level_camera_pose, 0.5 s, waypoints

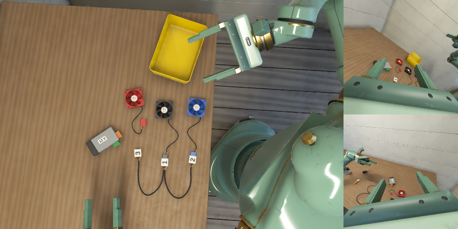R 60 665 178, -92 26 -31, -37 -28 89, 83. L -194 827 -172, -6 20 98, 93 -34 13, 77. Camera 1041, -1 100 8, 100 1 0
R515666294408526469463472589083 L452707207494520598593466513077

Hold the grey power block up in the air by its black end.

R507711275438548438427493568083 L442715225448549571571479567077
